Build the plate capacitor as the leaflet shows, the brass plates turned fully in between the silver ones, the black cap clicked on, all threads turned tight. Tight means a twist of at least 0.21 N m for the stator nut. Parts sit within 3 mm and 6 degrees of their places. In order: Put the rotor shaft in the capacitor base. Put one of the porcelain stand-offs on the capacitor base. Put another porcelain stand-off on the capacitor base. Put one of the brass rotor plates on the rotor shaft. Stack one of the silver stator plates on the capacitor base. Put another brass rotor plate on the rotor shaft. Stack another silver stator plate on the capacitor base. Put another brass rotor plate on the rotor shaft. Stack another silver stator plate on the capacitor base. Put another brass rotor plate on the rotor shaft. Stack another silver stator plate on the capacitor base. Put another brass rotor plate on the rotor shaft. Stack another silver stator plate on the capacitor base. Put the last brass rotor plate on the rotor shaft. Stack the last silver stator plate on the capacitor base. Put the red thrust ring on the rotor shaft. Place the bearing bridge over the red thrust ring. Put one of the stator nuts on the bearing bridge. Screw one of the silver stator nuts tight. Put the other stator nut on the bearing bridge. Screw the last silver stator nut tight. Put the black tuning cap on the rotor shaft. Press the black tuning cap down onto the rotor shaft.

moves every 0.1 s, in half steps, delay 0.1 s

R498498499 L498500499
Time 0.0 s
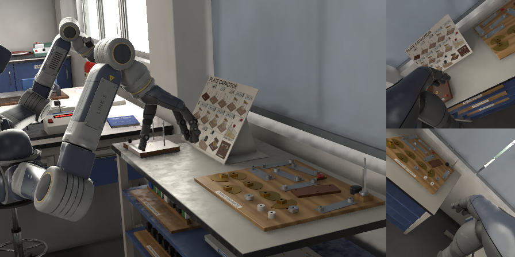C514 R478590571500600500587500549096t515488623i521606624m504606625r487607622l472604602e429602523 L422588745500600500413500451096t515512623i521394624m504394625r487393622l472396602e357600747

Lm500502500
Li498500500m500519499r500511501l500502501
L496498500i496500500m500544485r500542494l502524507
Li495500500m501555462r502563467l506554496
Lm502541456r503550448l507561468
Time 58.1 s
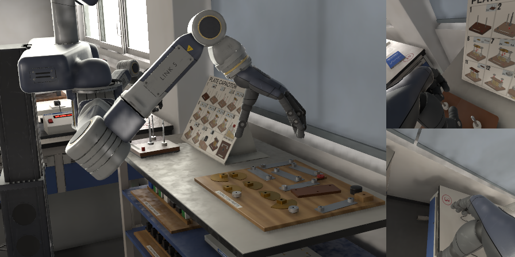C514 R531578535500600500600500496096t515488623i521606624m504606625r487607622l472604602e450576512 L459628828530595494475502403019t517477606i517430608m507456574r490460566l478461559e401618748

L553508403498518499500e507534473
L552508405497518501500e509532474
L554508406497518501500e511528474
L555508404498518499500e513526475
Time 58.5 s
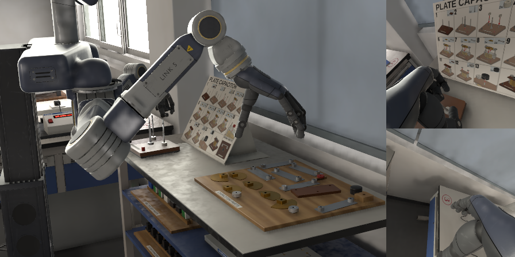C514 R531578535500600500600500496096t515488623i521606624m504606625r487607622l472604602e450576512 L471629807528595490463502407019t517477606i517430608m507456574r490460566l478461559e402626741

L554508406498518499500e513526475
L551508407500518500500e516524479
L551508407500518500500e516520479
L552510405498516499500e517518481
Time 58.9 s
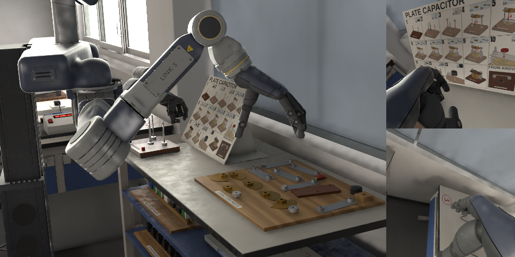C514 R531578535500600500600500496096t515488623i521606624m504606625r487607622l472604602e450576512 L482631786527595487451502413019t517477606i517430608m507456574r490460566l478461559e405631736

L553510407498516499500
L551510407498518499500
L551510407500518500500
L551512407500516500500e524508489
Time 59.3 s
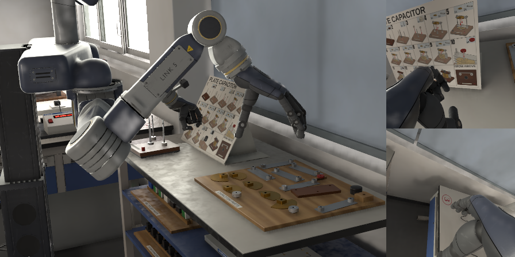C514 R531578535500600500600500496096t515488623i521606624m504606625r487607622l472604602e450576512 L494633765525595483440501420019t517477606i517430608m507456574r490460566l478461559e409635731

L550512409498516499500e523506492
L550514409498516499500e527504492
L550516409500516500500e531504494
L551516407500518500500e535502495
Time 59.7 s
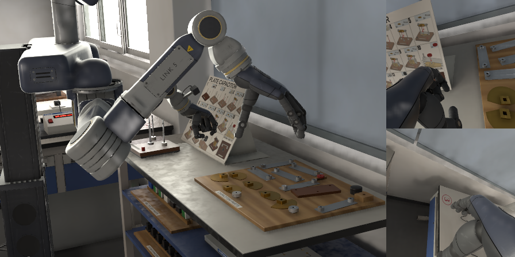C514 R531578535500600500600500496096t515488623i521606624m504606625r487607622l472604602e450576512 L506636744523595480431501428019t517477606i517430608m507456574r490460566l478461559e414637729

L551516407498518499500e538500497
L550516409498516499500e540498498
L550518410500516500500e542496499
L550520410500516500500e546494498
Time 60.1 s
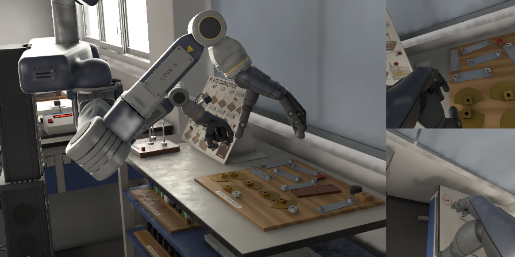C514 R531578535500600500600500496096t515488623i521606624m504606625r487607622l472604602e450576512 L517640723519595476422500437019t517477606i517430608m507456574r490460566l478461559e423637728

L550518409498516499500e550492495
L550518409498516499500e553490494
L550520409501516498500e555486493
L550520409501516498500
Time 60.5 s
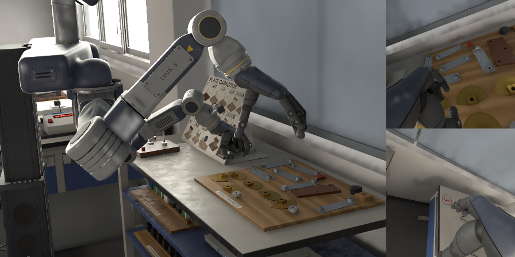C514 R531578535500600500600500496096t515488623i521606624m504606625r487607622l472604602e450576512 L528645703516595474415500447019t517477606i517430608m507456574r490460566l478461559e434635727

L550522410498518499500
L548526414498520499500
L540534428498516499500
L528542451e522498484
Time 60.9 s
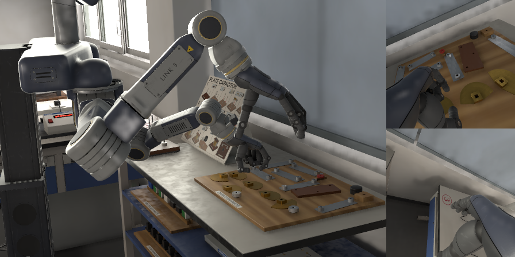C514 R531578535500600500600500496096t515488623i521606624m504606625r487607622l472604602e449576512 L540650682512595472409499459019t517477606i517430608m507456574r490460566l478461559e446632724

L513536475e507502490
L503518493
hold
L497498503501500498500
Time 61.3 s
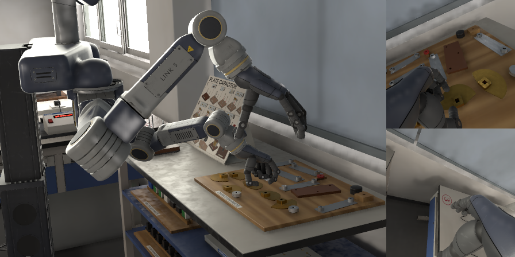C514 R531578535500600500600500496096t515488623i521606624m504606625r487607622l472604602e449576512 L544657675511595471407499462019t517477606i517430608m507456574r490460566l478461559e449632721

hold
hold
hold
hold
L498498506
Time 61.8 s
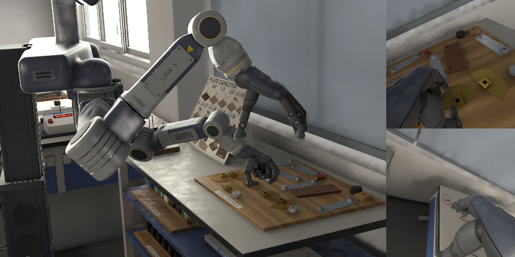C514 R531578534500600500600500496096t515488623i521606624m504606625r487607622l472604602e449576512 L544657675512595472407500462019t517477606i517430608m507456574r490460566l478461559e449632721

hold
hold
hold
L501514492
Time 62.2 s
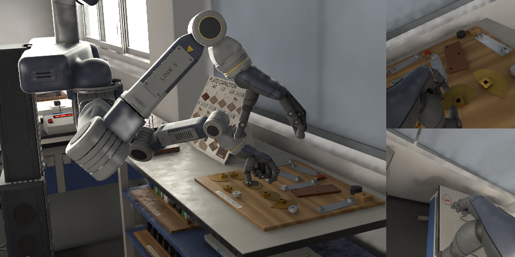C514 R531578535500600500600500496096t515488623i521606624m504606625r487607622l472604602e449576512 L544657675512595472407500462019t517477606i517430608m507456574r490460566l478461559e449632721

L506528485
L506534487
L500530496
L496518498
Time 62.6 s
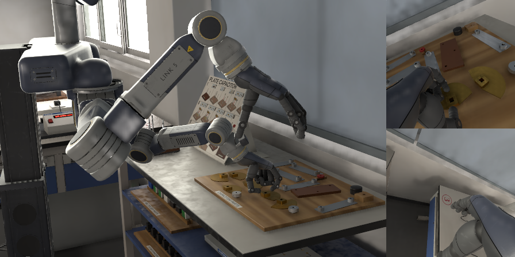C514 R531578534500600500600500496096t515488623i521606624m504606625r487607622l472604602e449576512 L545663673512595472407500462019t517477606i517430608m507456574r490460566l478461559e449633719

L497506501
hold
hold
Lt501496500i501504500
Lt501495500i501505500
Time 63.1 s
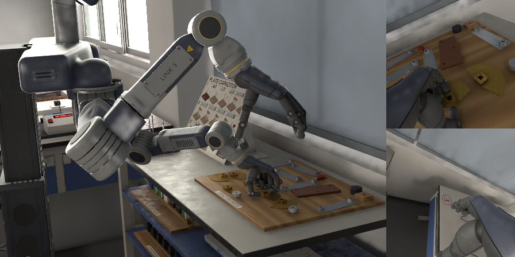C514 R531578535500600500600500496096t515488623i521606624m504606625r487607622l472604602e449576512 L545665673512595472407500462018t517477606i517430608m507456574r490460566l478461559e448634719

Li501505500
Li500505500
Lt500498500i500505500
Lt500498500i501505500
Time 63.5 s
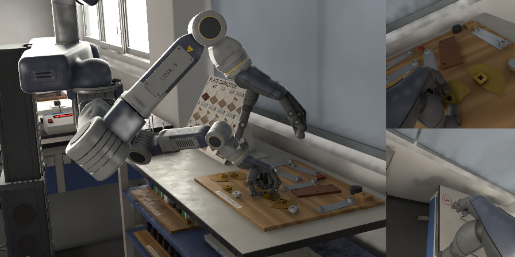C514 R531578535500600500600500496096t515488623i521606624m504606625r487607622l472604602e449576512 L545665673512595472407500462010t518472606i518436608m507456574r490460566l478461559e448634719

Lt499501500i500501499
Lt500498498i501504497m500500499r500500499l501500499
Lt500494497i501506496m500500497r500500497l501500497
Lt501493497i501507497
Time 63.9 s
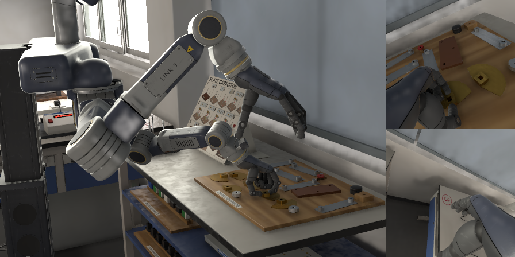C514 R531578535500600500600500496096t515488623i521606624m504606625r487607622l472604602e449576512 L545665673512595472407500462009t517471606i518438607m507456573r490460565l479461559e448634719

Lt501493498i501508497m500500497r500500497
Lm500500497r500500497l500500498
Lm500500497l500500498
Lt500493497m500500497r500500497l500499498
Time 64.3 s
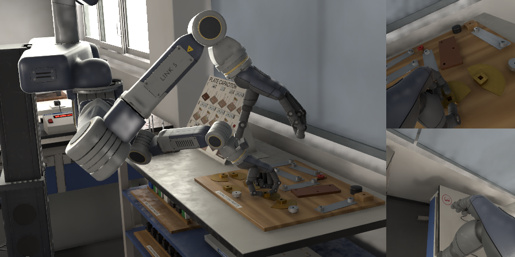C514 R531578535500600500600500496096t515488623i521606624m504606625r487607622l472604602e449576512 L545664673512595472407500462008t518470607i518438608m507456569r490460561l479460556e448634719

Lm500500497r500500497l501499498
L497494501
L497470503m500500497r500499498l500499498
L495444507e518482514
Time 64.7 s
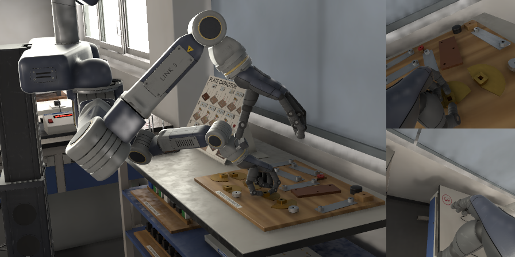C514 R531578535500600500600500496096t515488623i521606624m504606625r487607622l472604602e449576512 L545664673512595472407500462008t518470607i518437608m507456566r490460558l479459553e448634719

L481432529500498500500
L466434553500494500500i502509496m500499498r499499499l500499498
L453448573500484500500
L445464581499476502500e453514517
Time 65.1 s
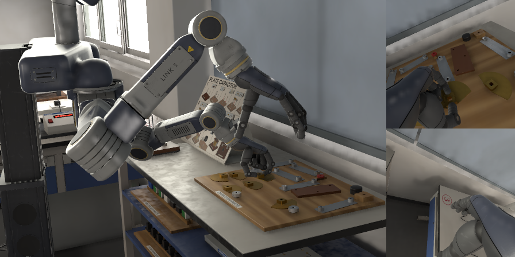C514 R531578534500600500600500496096t515488623i521606624m504606625r487607622l472604602e449576512 L540650681513595472409501459008t518470607i518437608m507456563r490459557l478458551e448632723

L443472586500474500500r500499499e447514516
L442478588500478500500e444516513
L440480589499478502500e445516507
L440480589499478502500e448514504
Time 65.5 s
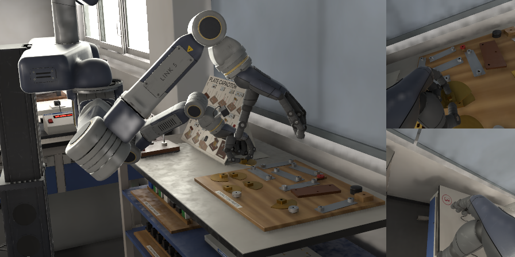C514 R531578535500600500600500496096t515488623i521606624m504606625r487607622l472604602e449576512 L529644699518595474418500443009t518470607i518437609m507455562r490458556l478458550e437635726

L441478590500478500500e452510501
L441480590502478501500e454508500
L441480590502480501500e457506499
L441480590500480500500e461506499
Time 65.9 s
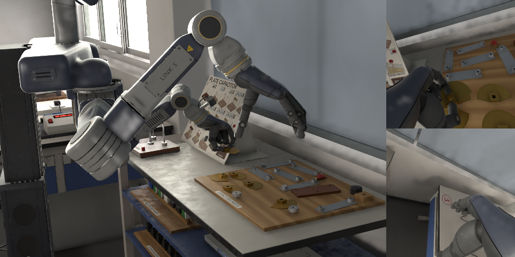C514 R531578535500600500600500496096t515488623i521606624m504606625r487607622l472604602e449576512 L516640719522595478428501431009t518470607i518437609m507455562r490458556l478458550e425638726

L440482588499478502500e465504500
L440482588499478502500e469500502
L442482588500478500500e470498504
L442482588500480500500
